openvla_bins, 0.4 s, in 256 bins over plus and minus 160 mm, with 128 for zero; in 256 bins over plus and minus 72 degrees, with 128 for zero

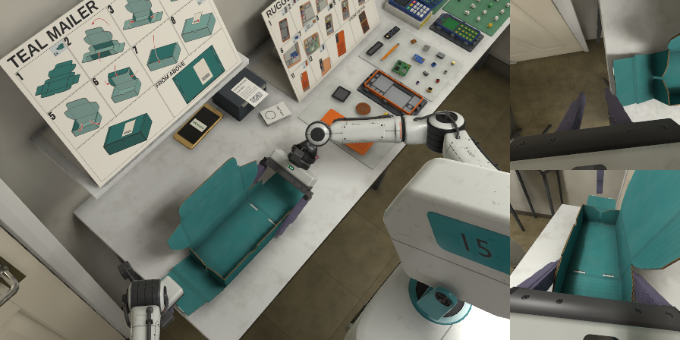R 15 116 1372, -55 80 21, -74 -59 32, 125. L -216 337 1194, -7 41 91, 66 -66 35, 44. Base. Camera 2100, 0 -48 -88

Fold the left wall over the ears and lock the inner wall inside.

128 128 128 128 128 128 241 131 134 146 128 128 128 88 128 128 128
